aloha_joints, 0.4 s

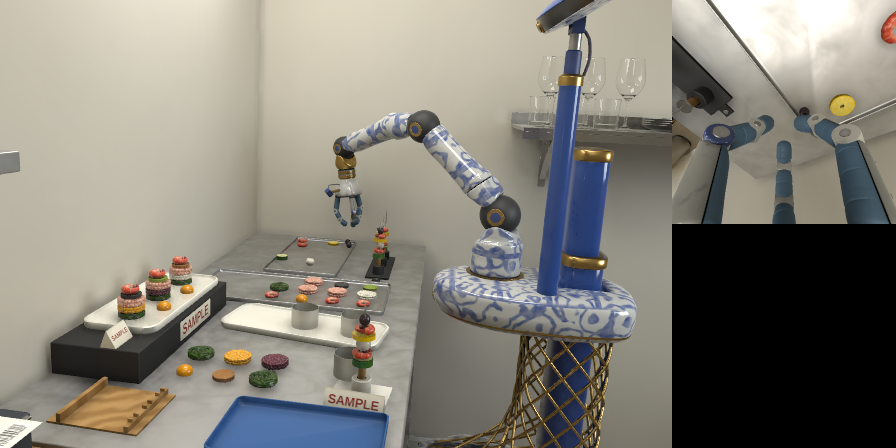R joints 18 41 -17 72 6 74 33, 519 -266 103, -13 -2 -99, 40 -92 -4, 27, tips 0 -21 147, 19 11 147, -19 11 147. Torso joints 507. Base. Camera 233 1734 498, 16 -97 -20, -98 -17 4
[0.319, 0.714, -0.288, 1.261, 0.109, 1.296, 0.571, 0.19, 0.000, -0.021, 0.147, 0.019, 0.011, 0.147, -0.019, 0.011, 0.147, 0.507, 0.000, 0.000, 0.000]

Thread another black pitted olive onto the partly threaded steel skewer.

[0.377, 0.878, -0.271, 1.058, 0.101, 1.344, 0.490, 0.19, 0.000, -0.021, 0.147, 0.019, 0.011, 0.147, -0.019, 0.011, 0.147, 0.507, 0.000, 0.000, 0.000]
